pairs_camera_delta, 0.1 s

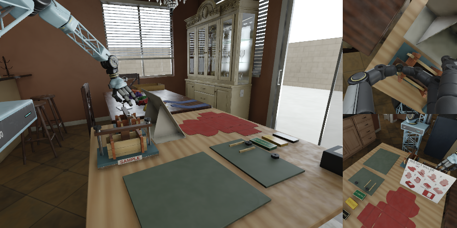R -341 -84 1209, 19 89 43, 83 9 -56, 13, tips 0 -20 158, 30 110 169, 0 16 161, -30 110 168. Base. Camera 439, -4 -96 -29

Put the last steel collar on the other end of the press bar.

position x=+0 y=+5 z=+1 rotation rx=+0.1 ry=+0.0 rz=+0.0 grip=-13 thumb thumb_x=+0 thumb_y=+3 thumb_z=-1 index index_x=+0 index_y=+0 index_z=+0 middle middle_x=+0 middle_y=-4 middle_z=-2 ring ring_x=+0 ring_y=+0 ring_z=+0 | base forward=+0 left=+0 turn_left=+0.0
